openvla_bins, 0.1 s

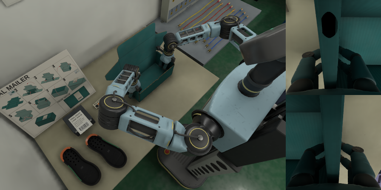R 148 -182 1096, 0 47 88, 72 -62 33, 4, tips 19 -10 131, 19 10 131, -19 10 131, -19 -10 131. L -56 -7 1004, 0 48 88, 72 -61 33, 4, tips 19 8 131, 19 -12 131, -19 -12 131, -19 8 130. Base. Camera 1722, -1 -48 -88

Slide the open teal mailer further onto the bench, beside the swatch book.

127 128 129 128 128 128 0 128 128 128 128 128 128 128 128 128 128 128 128 127 128 129 128 128 128 0 128 128 128 128 128 128 128 128 128 128 128 128 128 128 128
